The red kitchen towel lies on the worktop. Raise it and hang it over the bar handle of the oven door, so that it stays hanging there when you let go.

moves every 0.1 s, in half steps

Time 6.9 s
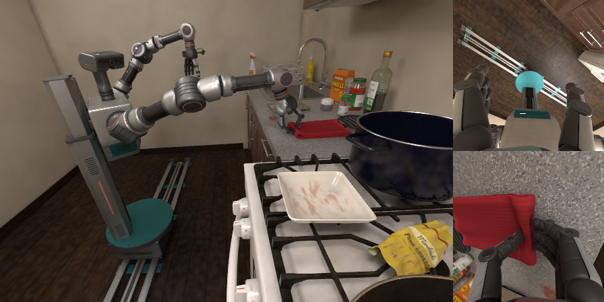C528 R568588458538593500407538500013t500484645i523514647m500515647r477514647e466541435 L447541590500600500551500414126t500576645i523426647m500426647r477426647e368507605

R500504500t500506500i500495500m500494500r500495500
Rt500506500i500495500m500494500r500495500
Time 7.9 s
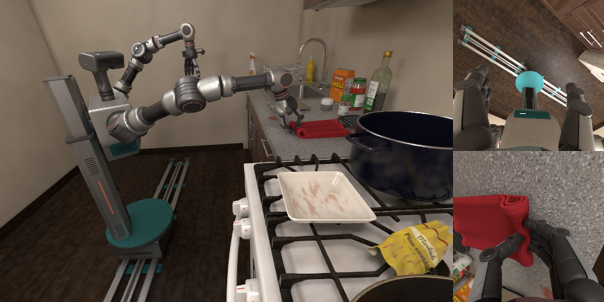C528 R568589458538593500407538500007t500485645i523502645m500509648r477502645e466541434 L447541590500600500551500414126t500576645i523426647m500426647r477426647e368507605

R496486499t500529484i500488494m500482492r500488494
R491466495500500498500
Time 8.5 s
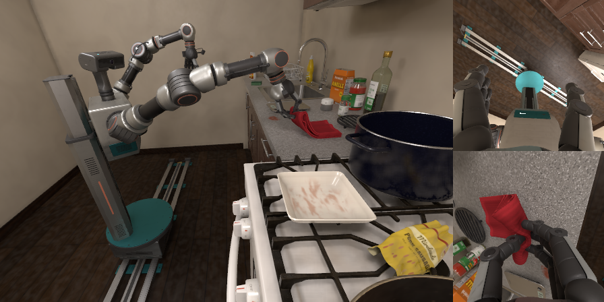C528 R563568455540592500408540500005t500487645i523498644m500510647r477498644e462534432 L447541590500600500551500414126t500576645i523426647m500426647r477426647e368507605

R456390478499500494500e460450477
R445394469499500492500e450450463
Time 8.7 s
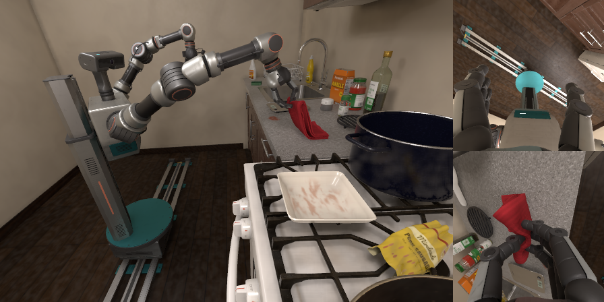C528 R558557453543590500410543500005t500487645i523498644m500510647r477498643e458528430 L447541590500600500551500414126t500576645i523426647m500426647r477426647e368507605

R431406457501502492500e439454442
R420424447501502494500e430464423
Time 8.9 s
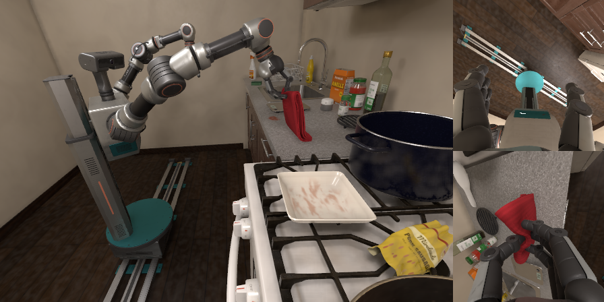C528 R550547448545589500411545501005t500487645i523498644m500509647r477498643e451523424 L447541590500600500551500414126t500576645i523426647m500426647r477426647e368507605

R413436442499500494500e425476416
R408442438499500492500e423488416
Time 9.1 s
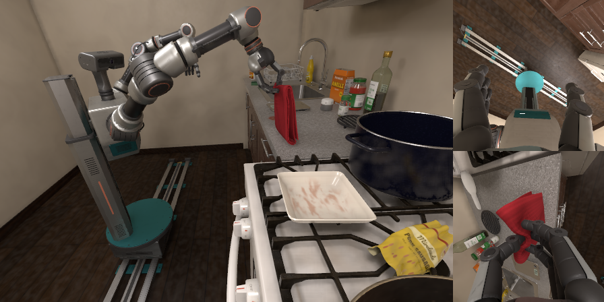C528 R540540441548588499412548500005t500487645i523498644m500509647r477497643e443520414 L447541590500600500551500414126t500576645i523426647m500426647r477426647e368507605

R406446437499500492500
R406452435499500494500
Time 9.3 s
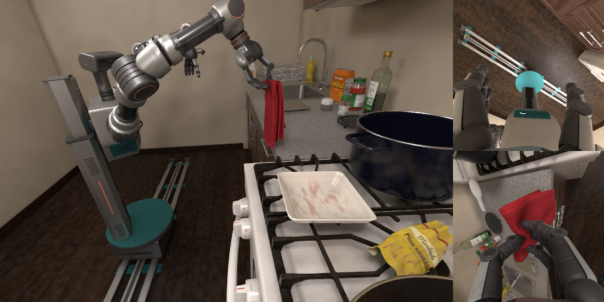C528 R530534434551586499414551500005t500487645i523498644m500509647r477497643e434520405 L447541590500600500551500414126t500576645i523426647m500426647r477426647e368507605

R405464431499500496500
R406480425499502496500
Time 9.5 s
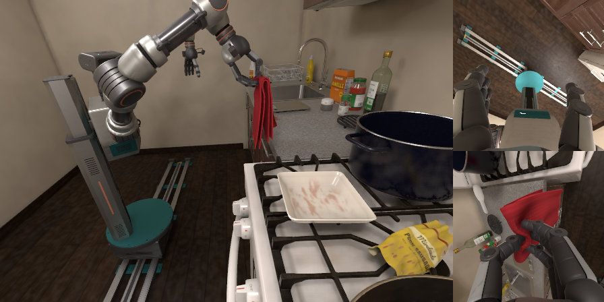C528 R519531427553585499415553500005t500487645i523498644m500509647r477497643e426522397 L447541590500600500551500414126t500576645i523426647m500426647r477426647e368507605

R409500418499502496500
R411516414500500498500e448578421
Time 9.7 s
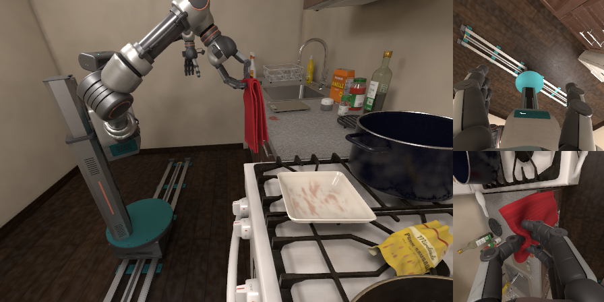C528 R509531418555583499417555501005t500487645i523498644m500509647r477497643e419528388 L447541590500600500551500414126t500576645i523426647m500426647r477426647e368507605

R413528412500500498500e453588428
R417534413e439576440
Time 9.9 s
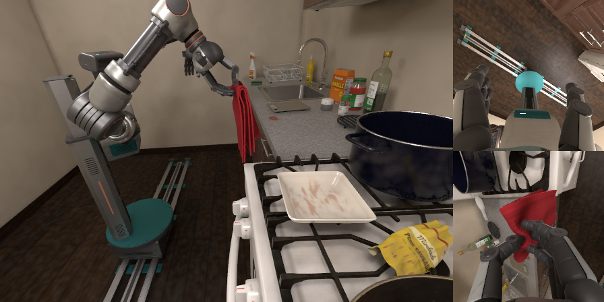C528 R500534408556583500417556501005t500487645i523498644m500509647r477497643e414538380 L447541590500600500551500414126t500576645i523426647m500426647r477426647e368507605

R417534415500500500500e416554451
R415534415498500500500e401542460
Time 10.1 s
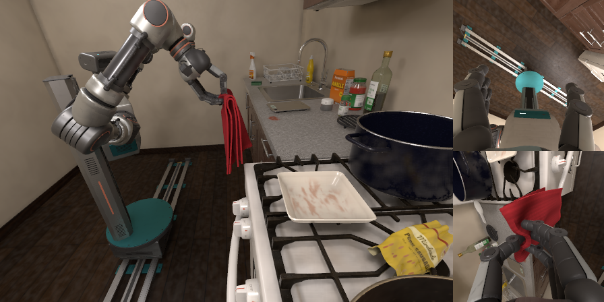C528 R491538399557582500418557501005t500487645i523498644m500509647r477497643e405545374 L447541590500600500551500414126t500576645i523426647m500426647r477426647e368507605

R416536411498502498500e392538469
R420536408e400544476
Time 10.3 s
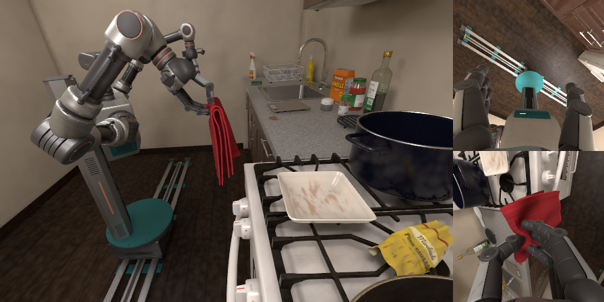C528 R482542389558581499419558501005t500487645i523498644m500509647r477497643e393550370 L447541590500600500551500414126t500576645i523426647m500426647r477426647e368507605

R430538405500500500500
R443542399500500500500
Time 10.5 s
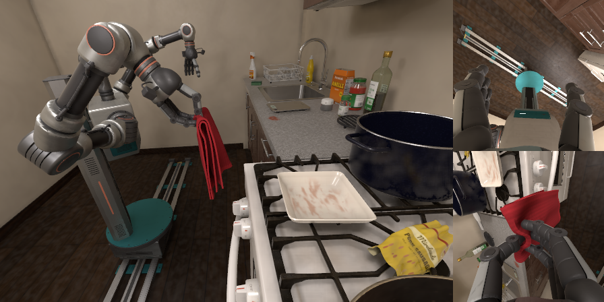C528 R475546379559581499419559501005t500487645i523498644m500509647r477497643e384555368 L447541590500600500551500414126t500576645i523426647m500426647r477426647e368507605

R460546393
R476548390
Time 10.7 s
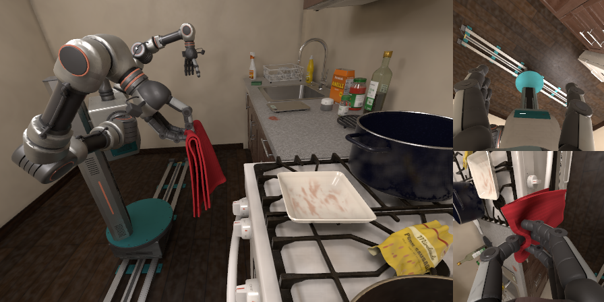C528 R471552367559581500419559501005t500487645i523498644m500509647r477497643e378561367 L447541590500600500551500414126t500576645i523426647m500426647r477426647e368507605

R488550389
R494552388
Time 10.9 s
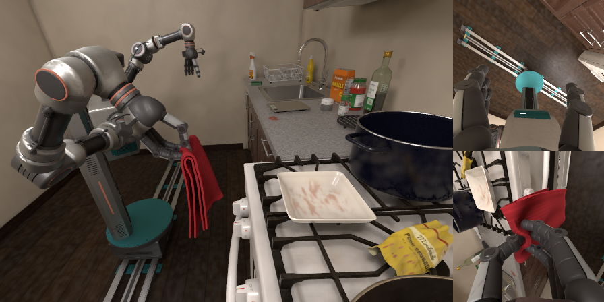C528 R470557354558581500419558501005t500487645i523498644m500509647r477497643e376565367 L447541590500600500551500414126t500576645i523426647m500426647r477426647e368507605

R499550391
R500546399
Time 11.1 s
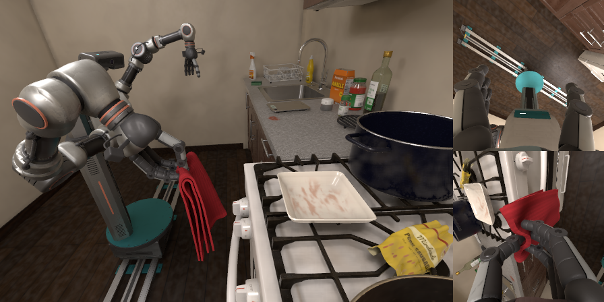C528 R470563342558581500419558501005t500487645i523498644m500509647r477497643e376567366 L447541590500600500551500414126t500576645i523426647m500426647r477426647e368507605

R500538413
R500530429e518514497
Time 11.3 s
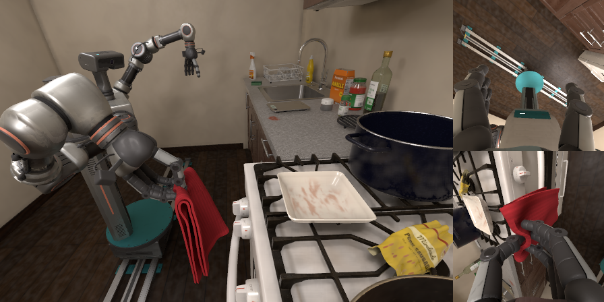C528 R469567333558581500419558501005t500487645i523498644m500509647r477497643e377568366 L447541590500600500551500414126t500576645i523426647m500426647r477426647e368507605

R501520449e516510498
R501514467
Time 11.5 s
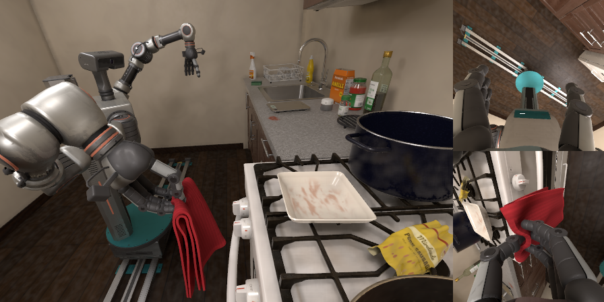C528 R470569328558581500419558501005t500487645i523498644m500509647r477497643e379570366 L447541590500600500551500414126t500576645i523426647m500426647r477426647e368507605

R501506482
hold
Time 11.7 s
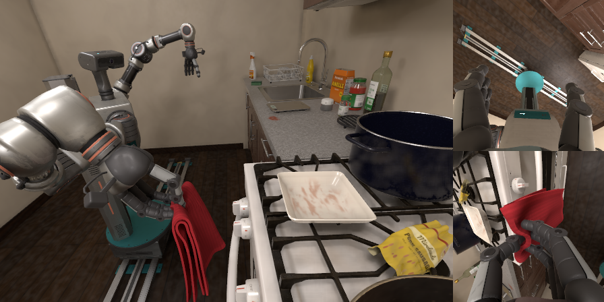C528 R470570327558581499419558501005t500487645i523498644m500509647r477497643e379570366 L447541590500600500551500414126t500576645i523426647m500426647r477426647e368507605

hold
R500500502
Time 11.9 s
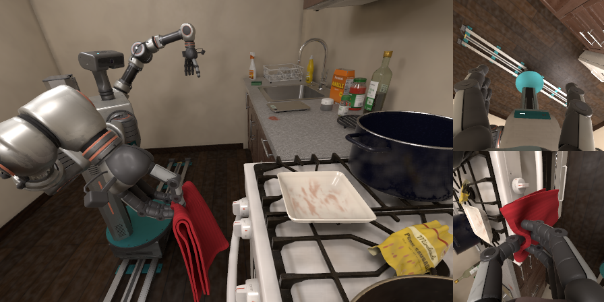C528 R470570327558581499419558501005t500487645i523498644m500509647r477497643e379570366 L447541590500600500551500414126t500576645i523426647m500426647r477426647e368507605

hold
R500498500500500498500
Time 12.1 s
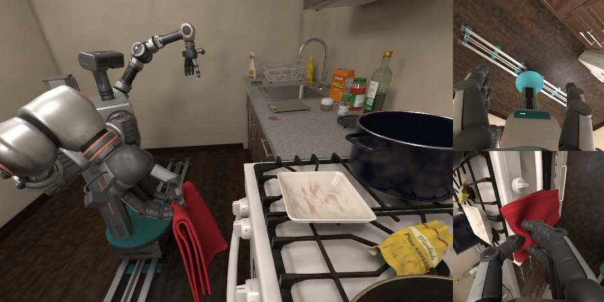C528 R470570327558581499419558501005t500487645i523498644m500509647r477497643e379570366 L447541590500600500551500414126t500576645i523426647m500426647r477426647e368507605

R504498501
R518500501
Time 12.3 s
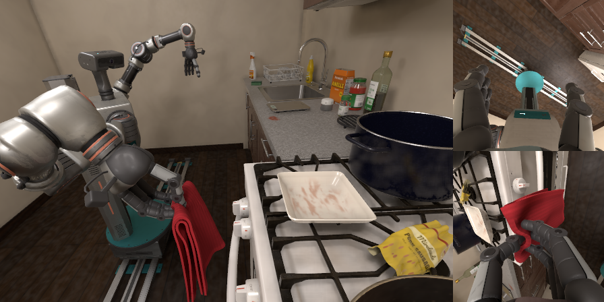C528 R470570327559581499419559501005t500487645i523498644m500509647r477497643e379570366 L447541590500600500551500414126t500576645i523426647m500426647r477426647e368507605

R535504501
R543504502
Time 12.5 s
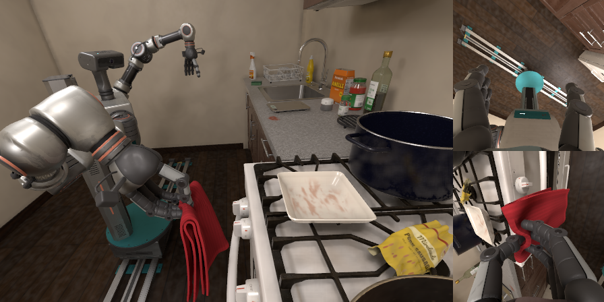C528 R475571327558581499419558501005t500487645i523498644m500509647r477497643e382569366 L447541590500600500551500414126t500576645i523426647m500426647r477426647e368507605

R547504501
R547504501
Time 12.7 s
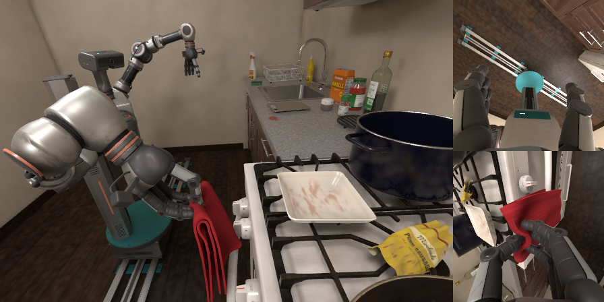C528 R480571327558581499419558501005t500487645i523498644m500509647r477497643e386568366 L447541590500600500551500414126t500576645i523426647m500426647r477426647e368507605

R547504501500500498500
R547504501
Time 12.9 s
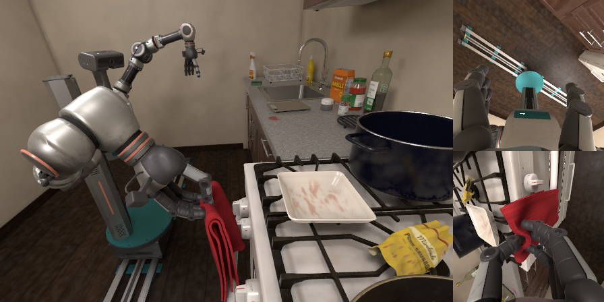C528 R485571328559581499419559501005t500487645i523498644m500509647r477497643e390568366 L447541590500600500551500414126t500576645i523426647m500426647r477426647e368507605

R545508502
R535516501
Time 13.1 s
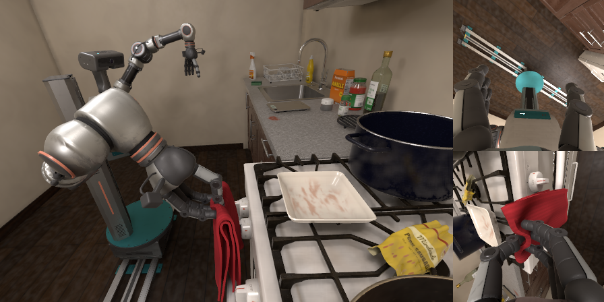C528 R490573328559581499419559501005t500487645i523498644m500509647r477497643e394567367 L447541590500600500551500414126t500576645i523426647m500426647r477426647e368507605

R522526499500502498500
R510534501
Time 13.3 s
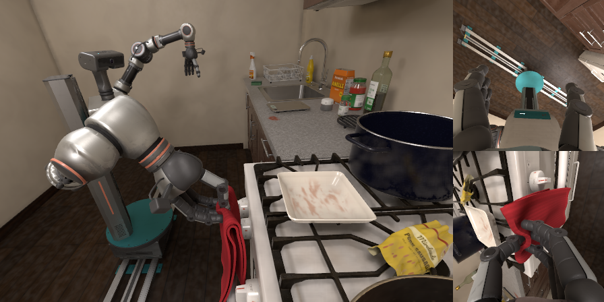C528 R492576328559581499419559501005t500487645i523498644m500509647r477497643e395568367 L447541590500600500551500414126t500576645i523426647m500426647r477426647e368507605

R502538500
R496542499500500498500
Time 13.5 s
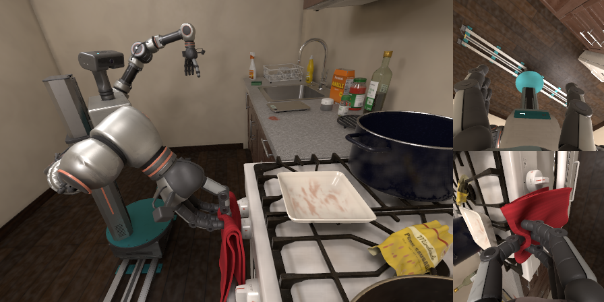C528 R492580328559580499420559501005t500487645i523498644m500509647r477497643e394571366 L447541590500600500551500414126t500576645i523426647m500426647r477426647e368507605

R494548501e481538497
R492560499501500496500
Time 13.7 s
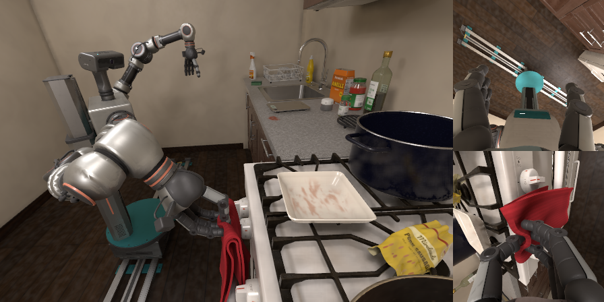C528 R491586328560580499420560501005t500486645i523498644m500509647r477497643e392574366 L447541590500600500551500414126t500576645i523426647m500426647r477426647e368507605

R490570499501500494500
R490576501501498494500
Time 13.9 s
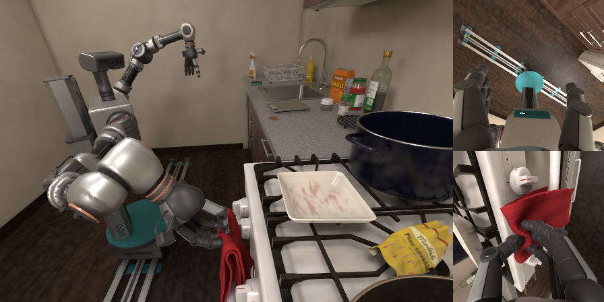C528 R490594328562578499422562501005t500486645i523498644m500509647r477497643e388580366 L447541590500600500551500414126t500576645i523426647m500426647r477426647e368507605

R492576501499498494500
R498576500499500494500
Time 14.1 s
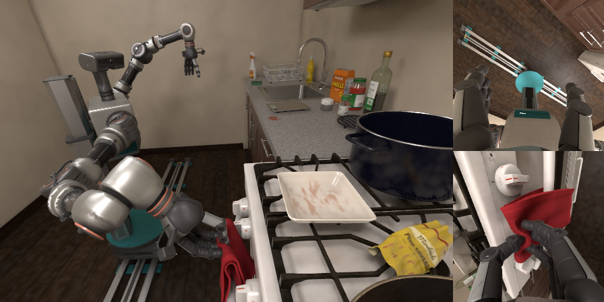C528 R490603328564577499423564501005t500486645i523498644m500509647r477497643e385585366 L447541590500600500551500414126t500576645i523426647m500426647r477426647e368507605

R502576500501500494500e483552507
R504570499501500494500e489550508
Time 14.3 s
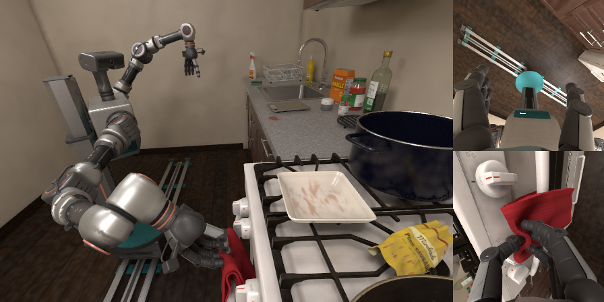C528 R490611328566576499424566501005t500486645i523498644m500509647r477497643e383590366 L447541590500600500551500414126t500576645i523426647m500426647r477426647e368507605

R504562499501500494500
R502546502
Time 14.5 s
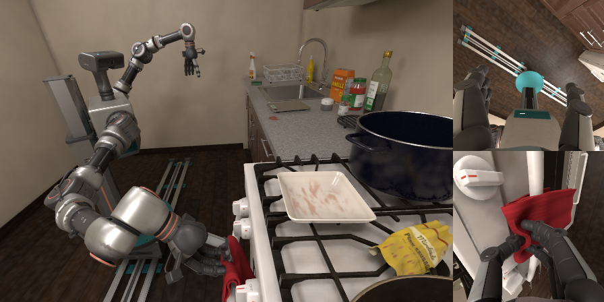C528 R491617328567574499426567501005t500486645i523498644m500509647r477497643e382595367 L447541590500600500551500414126t500576645i523426647m500426647r477426647e368507605

R500530500500500498500
R500514500
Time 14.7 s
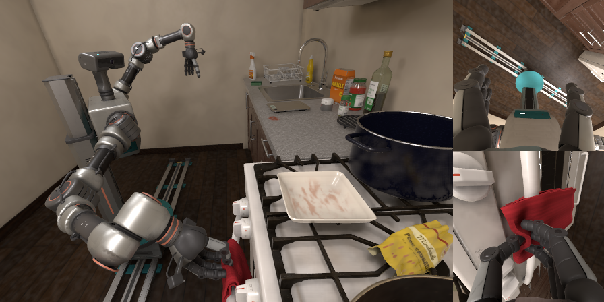C528 R491620328567574499426567501005t500486645i523497644m500509647r477497643e381597368 L447541590500600500551500414126t500576645i523426647m500426647r477426647e368507605

hold
hold
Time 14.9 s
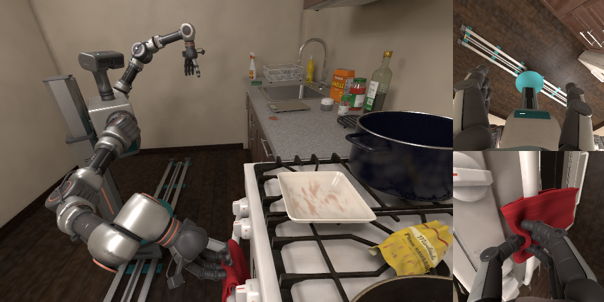C528 R491620328567574499426567501005t500486645i523497644m500509647r477497643e381597368 L447541590500600500551500414126t500576645i523426647m500426647r477426647e368507605

hold
hold
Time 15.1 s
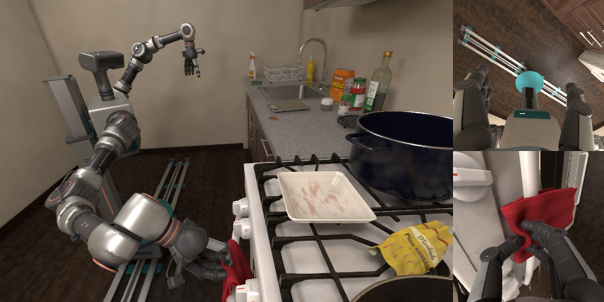C528 R491620328567574499426567501005t500486645i523497644m500509647r477497643e381597368 L447541590500600500551500414126t500576645i523426647m500426647r477426647e368507605

Rt500526486i500495497m500483493r500495497
Rt500509498i500512505m500500501r500513505
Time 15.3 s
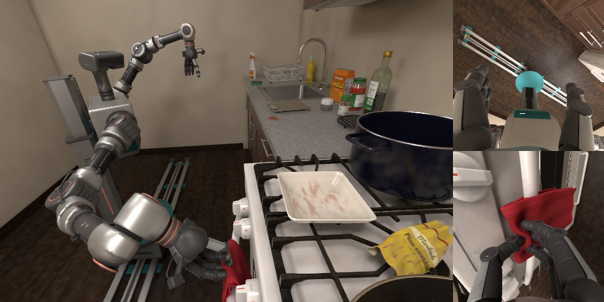C528 R491620328567574499426567501005t500486645i523498644m500509647r477497643e381597368 L447541590500600500551500414126t500576645i523426647m500426647r477426647e368507605

R498500500t500468507i500547510m500531506r500547510
Rt500445503i500569505m500553503r500569505
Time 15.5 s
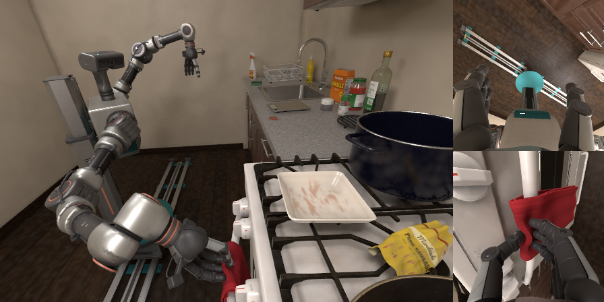C528 R490620328567574499426567501029t500477649i523522652m500524652r477522652e381597368 L447541590500600500551500414126t500576645i523426647m500426647r477426647e368507605

Rt500439498i500567496m500560496r500565497
Rt500459494i500540492m500540493r500539493
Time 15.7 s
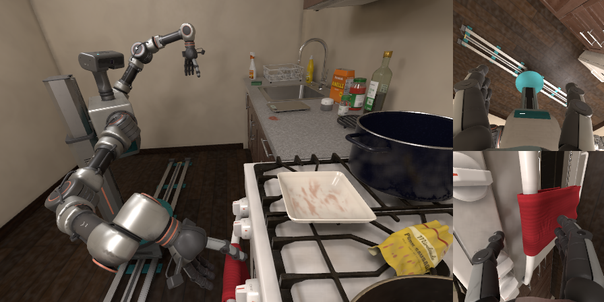C528 R490620328567574499426567501106t500439650i523565650m500563651r477564650e381597368 L447541590500600500551500414126t500576645i523426647m500426647r477426647e368507605

Rt500477493
Ri500505498
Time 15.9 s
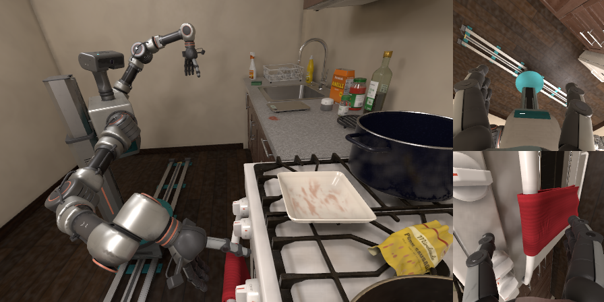C528 R490620328567574499426567501126t500427646i523574646m500573647r477573647e381597368 L447541590500600500551500414126t500576645i523426647m500426647r477426647e368507605

Ri500501500
Rt500498499
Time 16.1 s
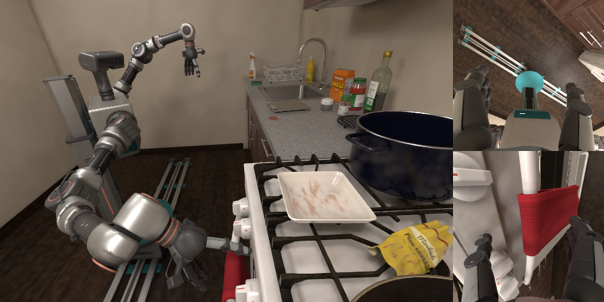C528 R490620328567574499426567501126t500425645i523575646m500574647r477573647e381597368 L447541590500600500551500414126t500576645i523426647m500426647r477426647e368507605

R498500500
R496500501
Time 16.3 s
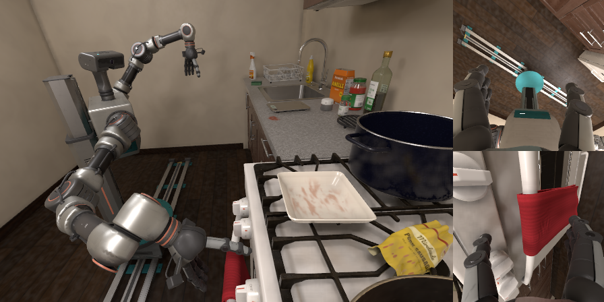C528 R490620328567574499426567501126t500425645i523574647m500574647r477573647e380597368 L447541590500600500551500414126t500576645i523426647m500426647r477426647e368507605

R492496499
R478486501
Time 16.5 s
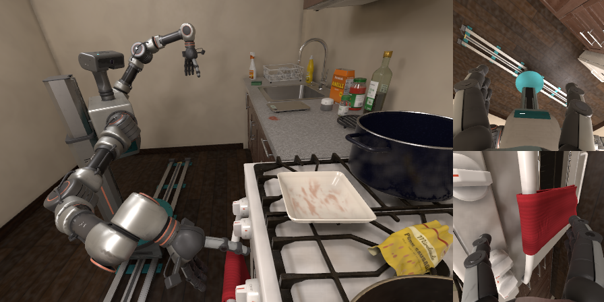C528 R489619328567574499426567501126t500424645i523574647m500574647r477573647e380597368 L447541590500600500551500414126t500576645i523426647m500426647r477426647e368507605

R462476503
R440464505
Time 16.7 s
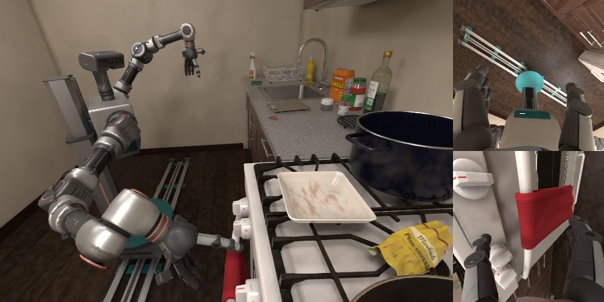C528 R484616328567574499426567501126t500424645i523574647m500574647r477573647e376596368 L447541590500600500551500414126t500576645i523426647m500426647r477426647e368507605

R424454507e440496507
R421452509500498502500
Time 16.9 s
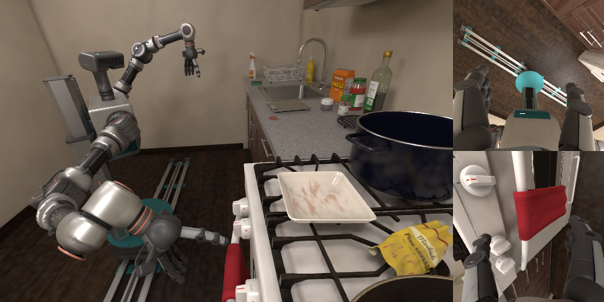C528 R475611329567574499426567501126t500424645i523574647m500574647r477573647e369596368 L447541590500600500551500414126t500576645i523426647m500426647r477426647e368507605

R426456509
R442466506
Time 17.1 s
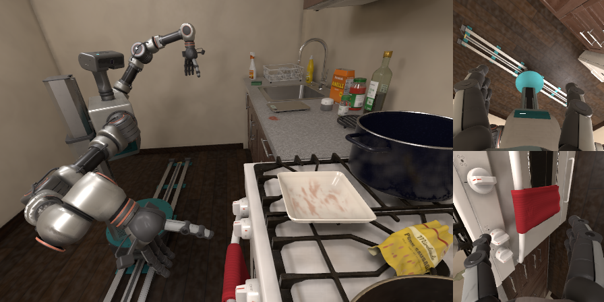C528 R467606330567574499426567501126t500424645i523574647m500574647r477573647e363594369 L447541590500600500551500414126t500576645i523426647m500426647r477426647e368507605

R460476504
R482488501
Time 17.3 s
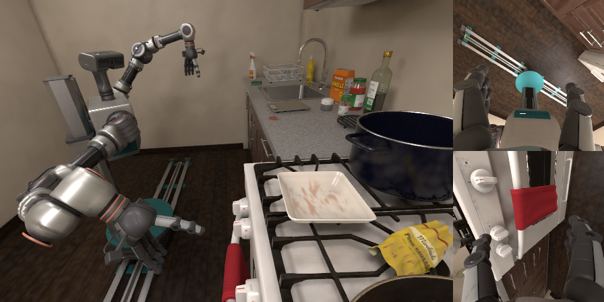C528 R464604330567574499426567501126t500424645i523574647m500574647r477573647e360593370 L447541590500600500551500414126t500576645i523426647m500426647r477426647e368507605

hold
hold
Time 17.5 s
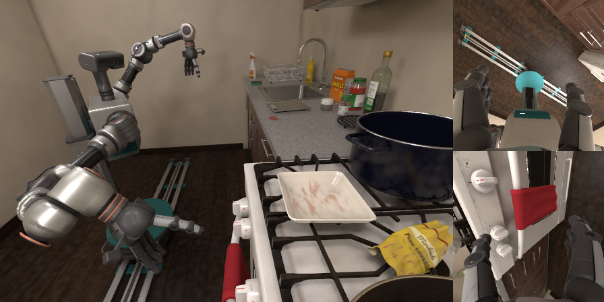C528 R464604330567574499426567501126t500424645i523574647m500574647r477573647e359593370 L447541590500600500551500414126t500576645i523426647m500426647r477426647e368507605

hold
hold
